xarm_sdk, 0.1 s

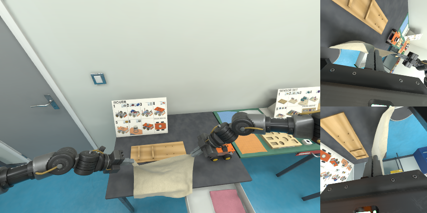R 435 -212 1010, -2 58 -82, -100 -3 0, 2. L 424 117 1008, 25 -70 -67, 22 -63 74, 2. Base. Head -5 42. Camera 134 -7 1640, 74 -6 -67, -9 -100 0
right.set_servo_cartesian([435.1, -212.4, 1009.8, 179.7, 35.2, -88.6])
right.set_gripper_position(14)
left.set_servo_cartesian([424.0, 116.9, 1008.2, 131.8, 0.0, 19.3])
left.set_gripper_position(13)
base.move(0.0, 0.0, 0.0)
head.move(-5.0, 42.0)

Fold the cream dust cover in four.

right.set_servo_cartesian([451.0, -213.0, 996.5, 179.7, 35.1, -88.7])
right.set_gripper_position(0)
left.set_servo_cartesian([439.4, 116.2, 995.7, 133.0, 0.0, 21.3])
left.set_gripper_position(0)
base.move(-0.2, 0.0, 0.0)
